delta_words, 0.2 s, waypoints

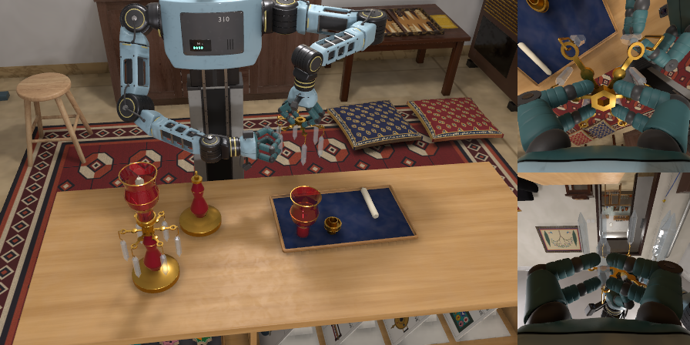R 80 896 1268, 99 -1 12, -12 -1 99, 6, tips 19 -11 108, 19 11 108, -19 11 108, -19 -11 108. L 131 856 1309, -4 100 2, -92 -4 39, 21, tips 19 18 109, 19 -19 109, -19 -18 109, -19 18 109. Base. Camera 1118, 0 62 78, 100 -1 0

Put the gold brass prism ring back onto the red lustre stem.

R right 6 down 2 away 1 tipaway 0 close 6t500502499i500497498m500497498r500503498 L up 1 close 15t500491494i501512493m501512492r501488492 B500500500
